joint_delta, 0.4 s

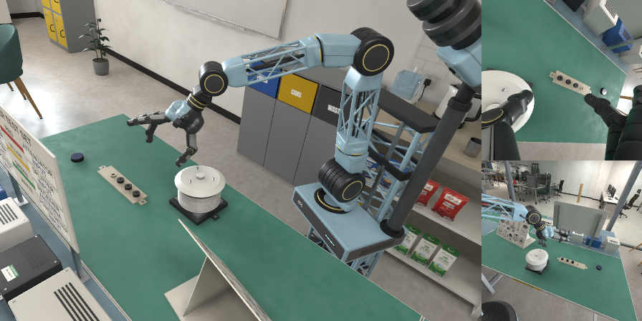R joints -1 4 -16 105 3 41 25, 707 -158 227, 49 -12 -86, 64 -63 45, 97, tips 0 -67 176, 30 125 157, 0 54 178, -30 125 156. Torso joints 290. Base. Camera 904 726 826, -39 -72 -57, -91 40 12

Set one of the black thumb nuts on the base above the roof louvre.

R552615523414543501261470t500514500i500499501m500481500 B500500500
